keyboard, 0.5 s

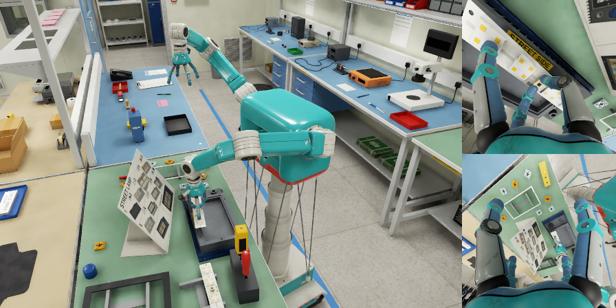R -238 530 1530, 0 100 0, 51 0 -86, 126, tips 0 -73 123, 72 0 123, 0 72 123, -72 0 123. L -171 958 1121, 1 100 0, -98 1 -19, 10, tips 0 12 123, 79 0 120, 0 -12 124, -79 0 120. Base. Camera 1071, -1 53 85, 100 3 0

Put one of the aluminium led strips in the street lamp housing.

R> a2 f1 s1 L> a2 f1 s1 x10 B -27 -1 5.3
